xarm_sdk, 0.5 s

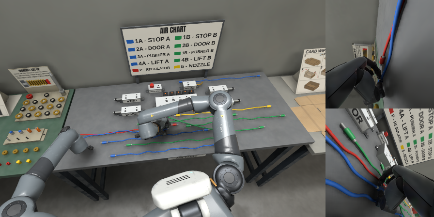R 492 -199 8, -20 -42 -89, 79 -60 10, 0, tips 15 35 106, 25 56 108, 6 45 63, -14 43 56. L 723 332 10, 30 68 -67, -95 25 -18, 1, tips 17 -34 108, 25 -57 109, 6 -45 63, -14 -43 56. Base. Camera 22 64 854, 56 -29 -77, -49 -87 -3
right.set_servo_cartesian([491.7, -198.8, 7.7, 173.3, 26.8, 49.7])
right.set_gripper_position(0)
right.move_thumb(15.2, 34.7, 106.4)
right.move_index(24.8, 56.3, 107.9)
right.move_middle(5.6, 44.7, 63.2)
right.move_ring(-13.5, 42.7, 56.3)
left.set_servo_cartesian([722.6, 332.1, 9.7, -165.1, 46.0, -94.0])
left.set_gripper_position(6)
left.move_thumb(16.8, -33.9, 107.9)
left.move_index(24.9, -57.2, 109.0)
left.move_middle(5.6, -45.0, 63.1)
left.move_ring(-13.5, -42.6, 56.0)
base.move(0.0, 0.0, 0.0)

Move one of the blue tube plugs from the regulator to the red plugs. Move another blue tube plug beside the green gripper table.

right.set_servo_cartesian([490.9, -198.7, 6.2, 172.9, 28.7, 49.4])
right.move_thumb(18.2, 44.6, 102.5)
right.move_index(23.8, 46.3, 102.9)
right.move_middle(5.6, 45.2, 62.1)
right.move_ring(-13.5, 43.6, 55.3)
left.set_servo_cartesian([721.7, 331.9, 7.9, -164.4, 48.0, -93.4])
left.set_gripper_position(0)
left.move_thumb(22.7, -56.8, 93.8)
left.move_index(23.9, -37.2, 94.0)
left.move_ring(-13.4, -42.3, 56.2)
